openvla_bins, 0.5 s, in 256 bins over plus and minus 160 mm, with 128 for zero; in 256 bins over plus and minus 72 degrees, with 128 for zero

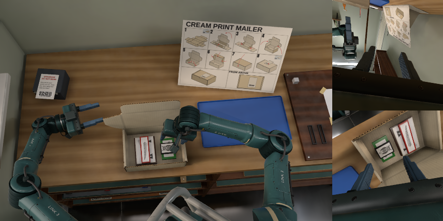R 24 104 1200, -22 39 89, -97 -20 -16, 66. L -256 8 1235, 95 -28 16, -32 -87 37, 54. Base. Camera 1298, 0 -39 -92

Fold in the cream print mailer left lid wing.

163 108 87 98 107 189 74 128 128 128 128 128 128 124 128 128 128
